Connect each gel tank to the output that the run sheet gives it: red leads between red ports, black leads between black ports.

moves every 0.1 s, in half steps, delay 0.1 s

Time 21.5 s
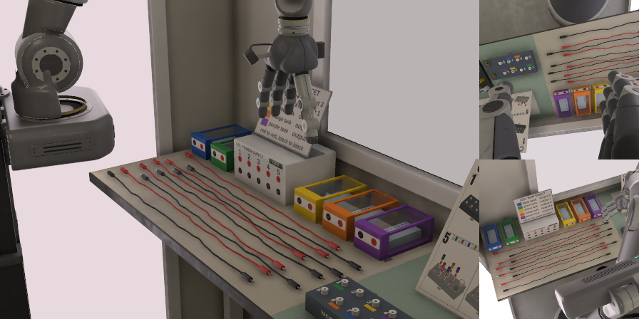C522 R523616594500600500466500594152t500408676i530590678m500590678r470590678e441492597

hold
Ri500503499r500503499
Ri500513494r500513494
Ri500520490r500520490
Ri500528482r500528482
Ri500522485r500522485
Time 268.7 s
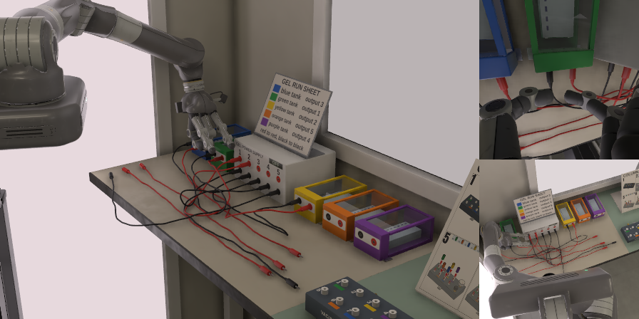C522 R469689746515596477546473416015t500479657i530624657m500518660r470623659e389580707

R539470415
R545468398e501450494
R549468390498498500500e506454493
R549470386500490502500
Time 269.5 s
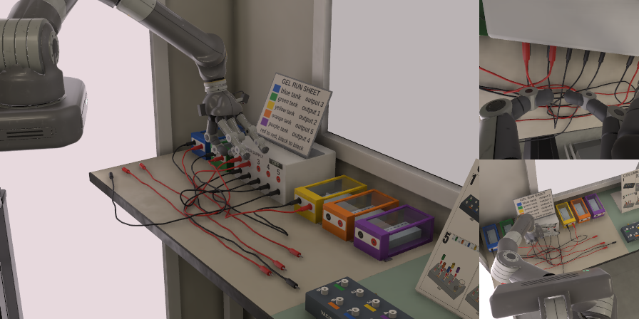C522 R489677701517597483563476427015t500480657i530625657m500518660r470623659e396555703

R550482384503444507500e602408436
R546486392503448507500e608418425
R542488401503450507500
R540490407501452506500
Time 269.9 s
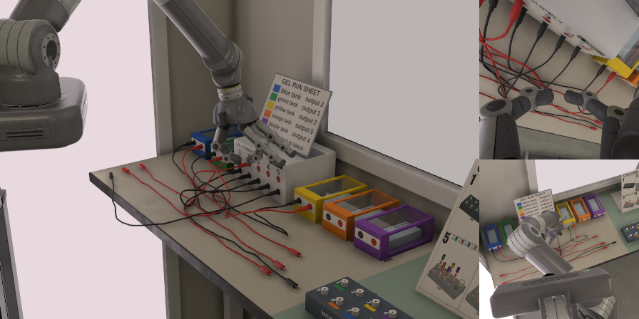C522 R499673677517598493589481458015t500480657i530625657m500518660r470623659e418534689

R540494407501454506500
R541498405501454506500
R543500403501454506500
R543504403501452506500
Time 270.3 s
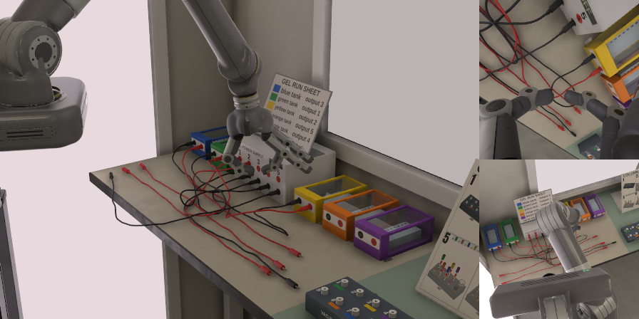C522 R508673656514599499599486493015t500480657i530625657m500518660r470623659e439524668

R544512399500450508500e574506411
R548520394498448508500e574520415
R547530398498446508500e571530416
R541540405496446507500
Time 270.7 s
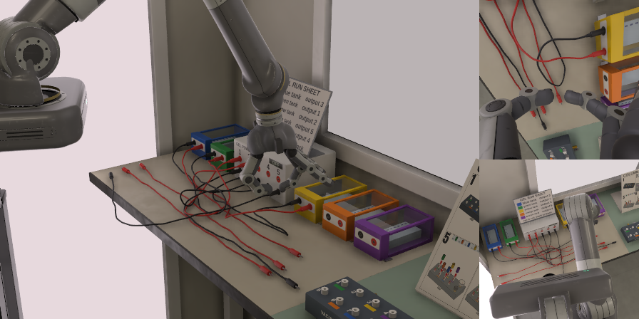C522 R518676634508600503594492532015t500480657i530625657m500518660r470623659e456525648

R532544423497456505500
R522538452498470501500
R512524476500484500500
R504510493500494500500
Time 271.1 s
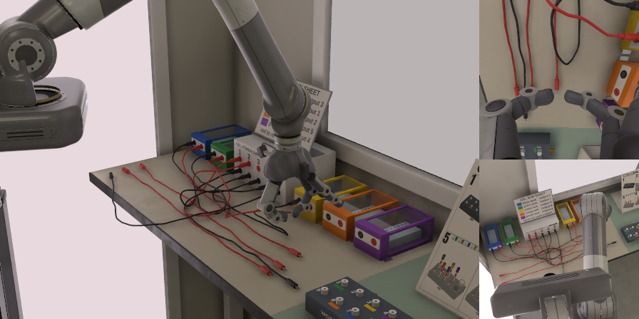C522 R524685620503600503581496558015t500480657i530625657m500518660r470623659e468534634

hold
hold
hold
R500514500
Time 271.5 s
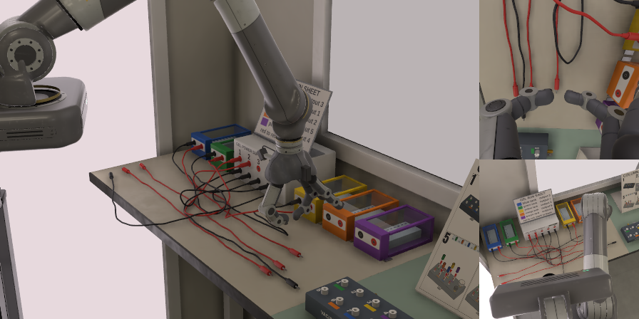C522 R525685619503600503580496559015t500480657i530625657m500518660r470623659e469535633

R500530500
R500542500
R500546500500498500500
R498544500
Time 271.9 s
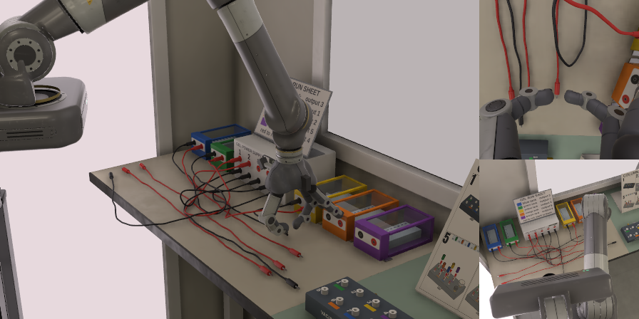C522 R525692619503600503580496559015t500480657i530625657m500518660r470623659e471539633

R498540500
R500534500
R500530500
R500526502
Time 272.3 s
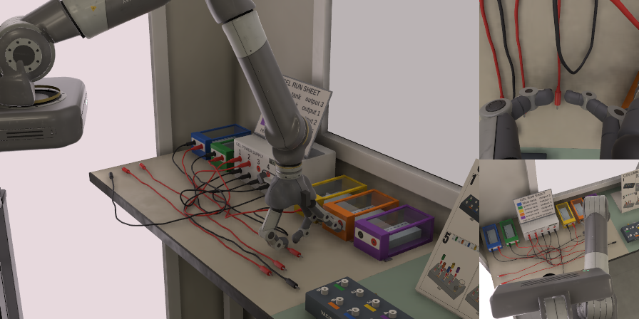C522 R525701619503600503580496560015t500480657i530625657m500518660r470623659e475546631

R500524500
R500514498
hold
R500500500t500500501
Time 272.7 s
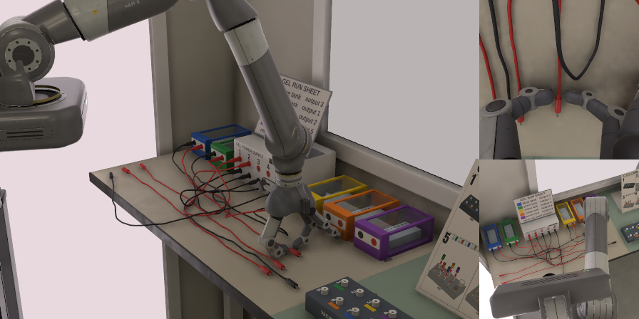C522 R525705619503600503580496560015t500480657i530625657m500518660r470623659e476550631

hold
Rt500503501m500496500r500502498
Rt500504501m500495500
Rt500504500m500495500
Rt500504500m500495500
Rt500504500m500495500
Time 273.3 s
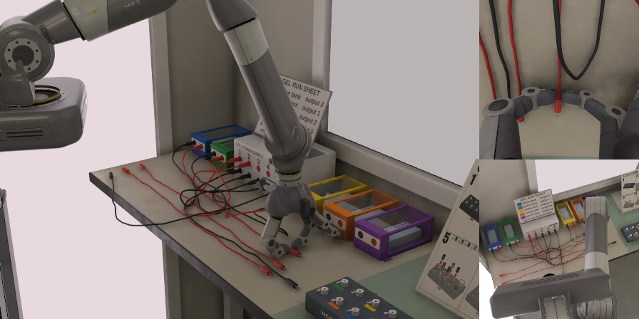C522 R524705619503600503580496560008t500483658i530625657m500514660r470622660e476549631

Rm500495500
Rt500499500m500499500
Rt500500499i500498502m500497498r500502498
Rt500502498i500494505m500494496r500498501
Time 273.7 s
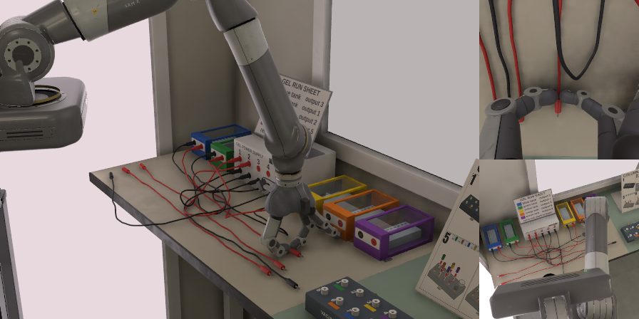C522 R524705619503600503580496560002t500486658i530625657m500511661r470622660e476549631

Rt500505497i500493506m500491494r500494505
R500498500t500504498i500492506m500493496r500492506
R500482500i500492506m500493497r500495504
R500466500t500505498i500492506m500493497r500496503e487474511
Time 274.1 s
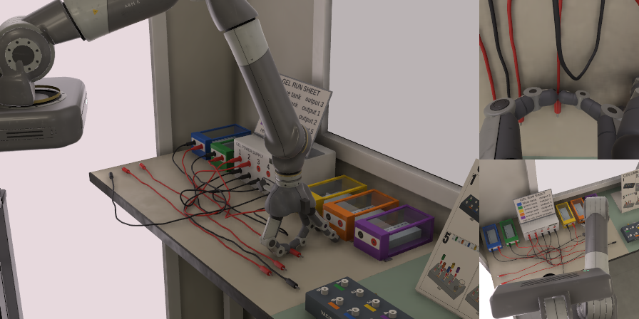C522 R524705619503600503580496560000t500485657i530618662m500509659r470615666e476549631

R500460500t500505498i500492505m500493496r500499501
R502464500i500492505m500492496r500499501
R500480500t500505498i500492505r500498501
R500492498i500492505
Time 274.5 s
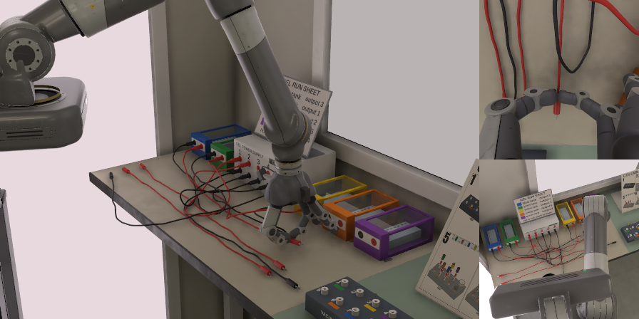C522 R524698619503600503580496560000t500486657i530610669m500508659r470610669e474543632

Rt500506497i500492505m500491495
hold
R500496500
R495478503
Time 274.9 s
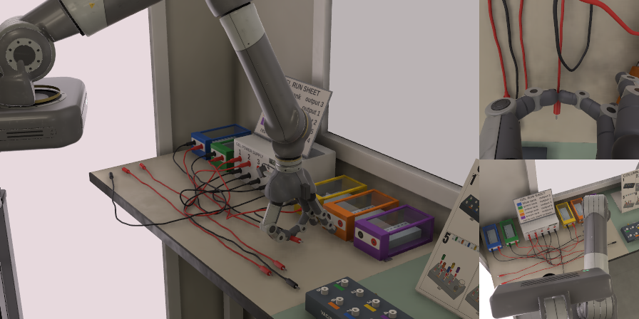C522 R524696619503600503580496560000t500487657i530600675m500508660r470604673e473543632

R488452507
R478422515500496498500
R469400526502490499500
R460390538505476497500
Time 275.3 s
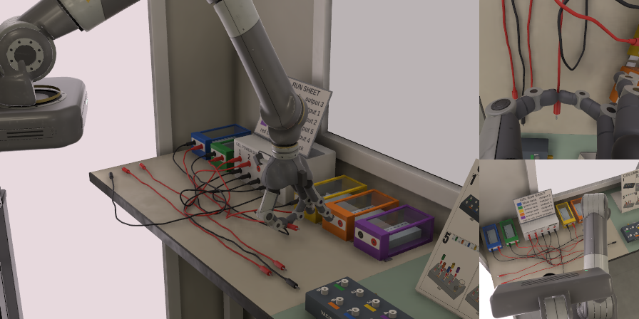C522 R523689620503600503580496560000t500487657i530598675m500508660r470603673e468534633

R452390548507462497500e424404490
R445400559511452498500e424414482
R440412572513446497500e428426475
R435432585513442499500
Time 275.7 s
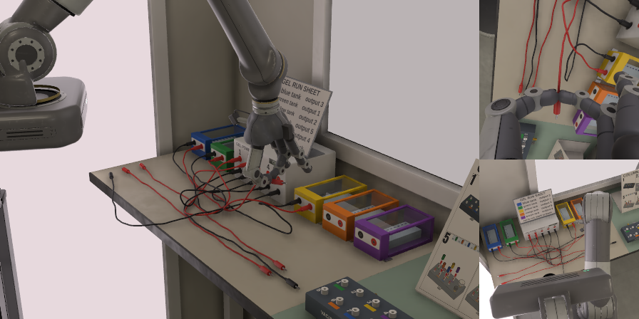C522 R512663631506599510561489579000t500487657i530598675m500508660r470603673e452513631

R434452597515442499500
R439478609514442501500
R444502614514442503500
R454528615515442506500
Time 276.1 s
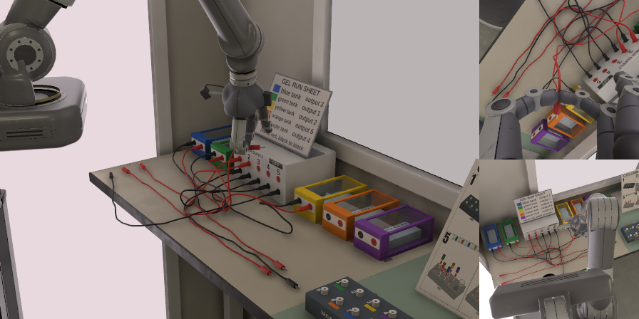C522 R498652652501598521522479595000t500487657i530598675m500508660r470603673e441503627

R467550613515442506500e557548522
R483572607515442506500e573572530
R493586599515442508500e585592532
R506592586512446509500e585608532
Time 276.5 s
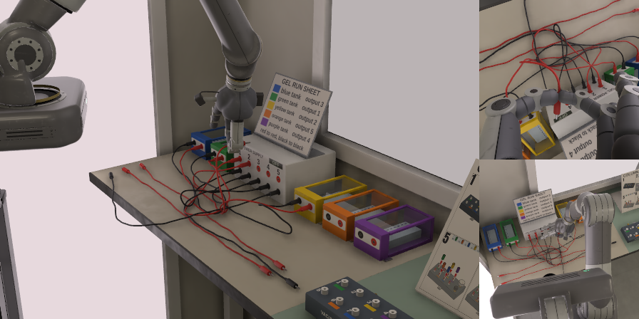C522 R490662677486595527479470593000t500487657i530598675m500508660r470603673e452513632

R517594574513450507500e572616542
R521586558511460507500e554608541
R520570544507472504500e540590532
R516550526504486501500e524562518
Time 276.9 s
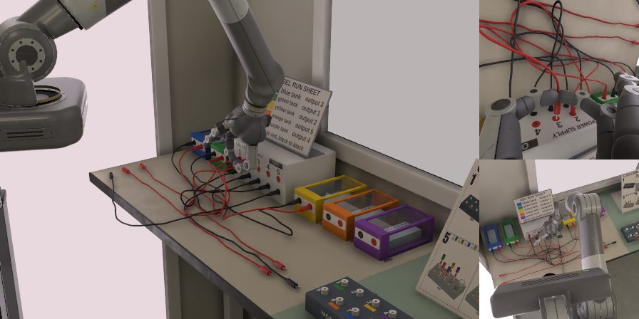C522 R492681694469591526449461577000t500487657i530598675m500508660r470603673e467537642

R513534513e514538510
R509516504500500498500e508518502
hold
hold
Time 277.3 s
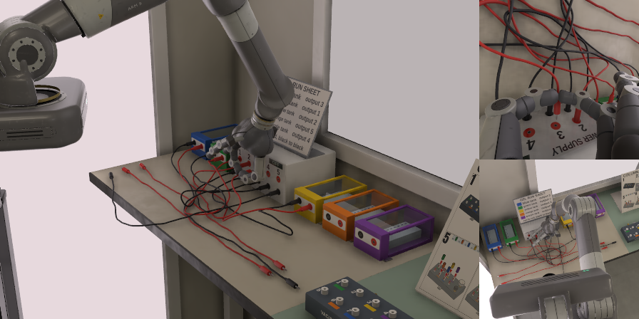C522 R495689698467591525444459572000t500487657i530598675m500508660r470603673e471547645

hold
R505498505
R508498508
R511500507
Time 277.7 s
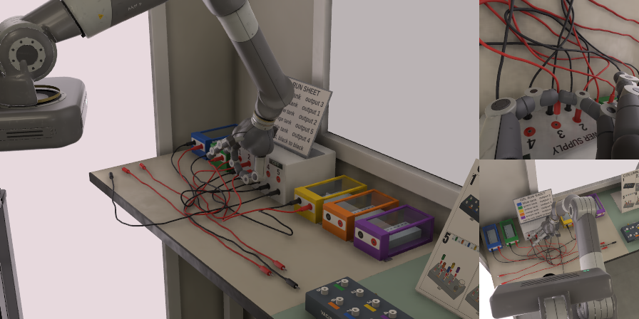C522 R496689698467591526444459572000t500487657i530598675m500508660r470603673e471547644

R509500506
R509500506502500499500
R507502506503502495500
R503500503506504493500
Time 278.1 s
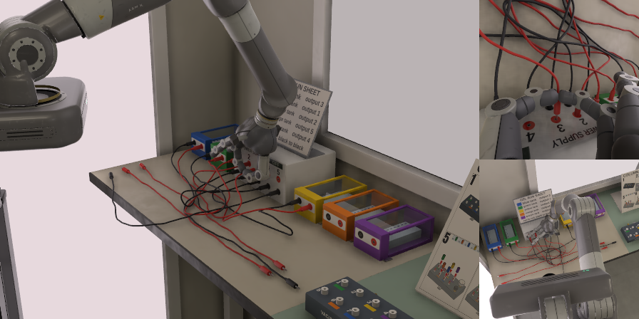C522 R498689700467591526444459572000t500487657i530598675m500508660r470603673e471548645

R501494502506502493500
R503494503503500495500
hold
hold
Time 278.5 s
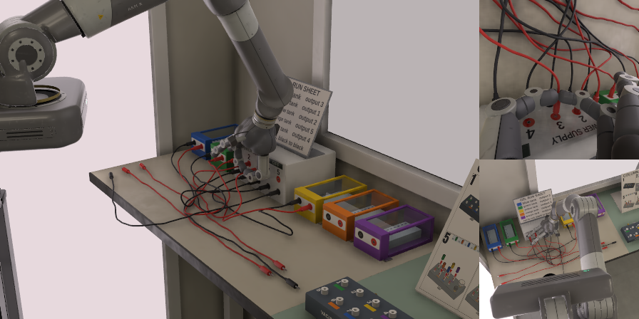C522 R498689700472591529443459572000t500487658i530598675m500508660r470603673e471547643

R502498500
R502498500502502499500t500507496i500500499m500490494
R505498503506502493500m500489494
R509496504509504488500i500499500
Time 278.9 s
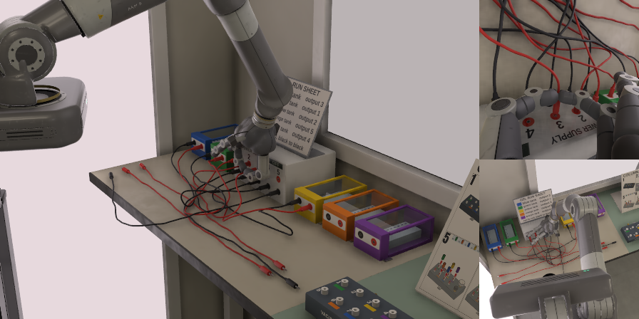C522 R498689700473591530444459572000t500486658i530598675m500508660r470603673e471546643

R511496505511504488500i500497501
R511496505509502490500
R515496508506502491500
R516496510
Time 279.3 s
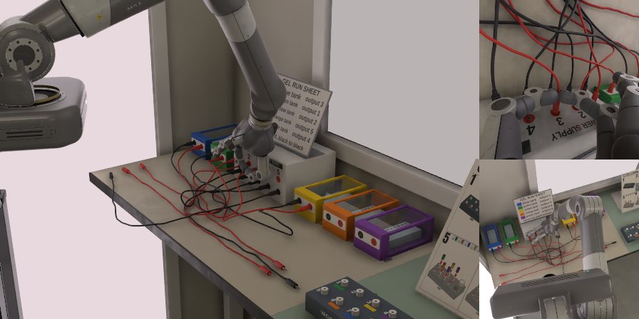C522 R499689701480591536442459571000t500486658i530596676m500508660r470603673e472544638

R518494512
R518494510
R522494513
hold
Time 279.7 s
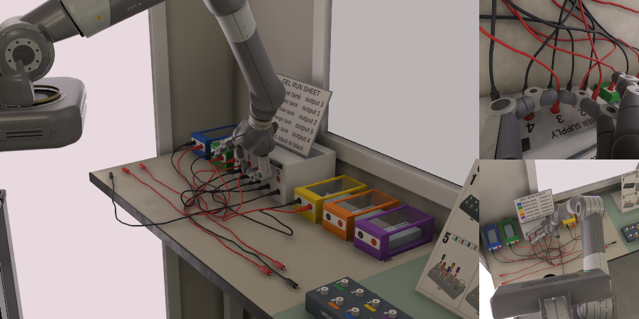C522 R500689702481591537442459571000t500486658i530595676m500508660r470603673e473545637

R516494510
R513496507
R509496504
R504496501
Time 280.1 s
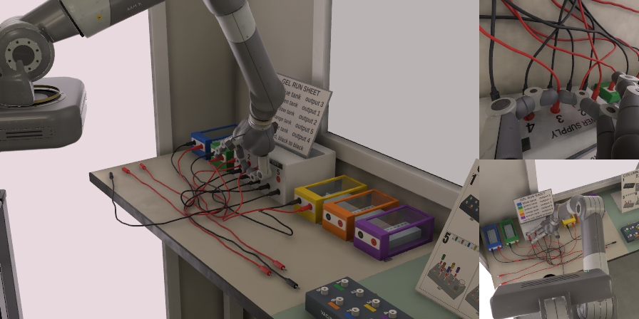C522 R500689702482591537442459571000t500486658i530595676m500508660r470603673e473545637

hold
R504496501
R504496499
hold
Rt500508495m500489493
Rt500507496i500503499m500491494r500506496
R502498499t500501497i500514492m500499497r500513491
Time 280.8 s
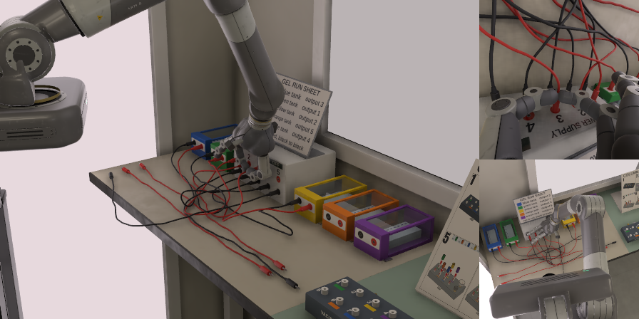C522 R500689702482591538442459570000t500486658i530595676m500508660r470603673e473544637

Rt500496499i500521487m500507499r500520485
R500496498t500494500i500526483m500510500r500517487
R499496498t500493500m500510501
Rm500506501
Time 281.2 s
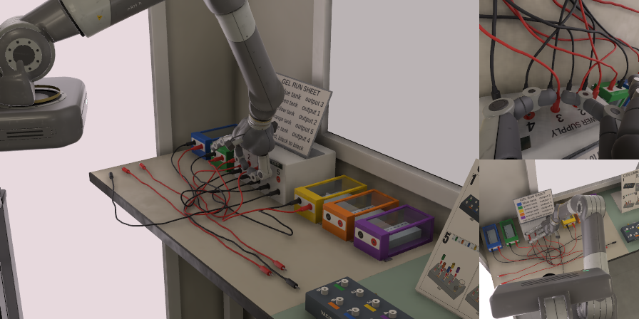C522 R500688701482591538442459570009t500483658i530619661m500515659r470619662e473544636

R496502499t500497500m500502500r500505496
R497500497t500499500
R497488497500504500500t500501500i500502498
R498470500498512500500
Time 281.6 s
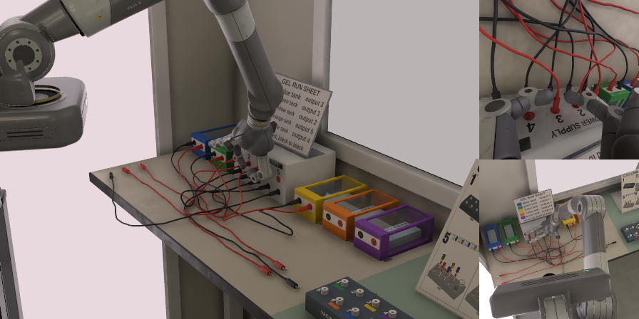C522 R500688701483591538442459571016t500479658i530623658m500518660r470624658e472543636

R489466504494526499500
R471472508492542498500e458444531
R445480516490552498500e446442547
R416484523488558499500e434442561
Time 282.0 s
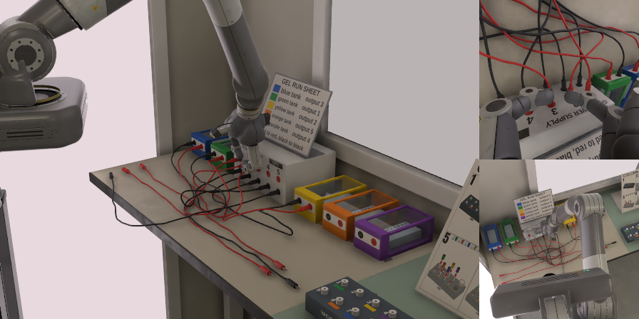C522 R496682702493593537461463584015t500480658i530623659m500518660r470625657e467534639

R399492528487558501500e428452569
R397498529487554501500e427464575
R401502526487548501500
R414504523491542502500
